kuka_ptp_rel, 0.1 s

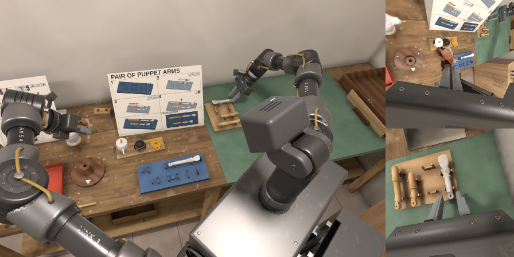R joints 87 67 -124 61 -36 40 -138, 517 -596 51, 26 43 -87, 85 -53 0, 30. L joints 109 18 -113 58 -59 54 93, 650 123 311, -11 -57 -81, -76 -48 44, 2. Torso joints 739. Base. Camera 49 292 1047, 38 -47 -80, -73 -68 5

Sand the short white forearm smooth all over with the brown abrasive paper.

R: PTP_REL {A1 -0.66, A2 -0.37, A3 0.20, A4 -0.35, A5 0.51, A6 0.01, A7 0.26}
L: PTP_REL {A1 -0.02, A2 -0.07, A3 -0.08, A4 -0.13, A5 0.02, A6 0.09, A7 -0.04}
L: GRIP(0.0)
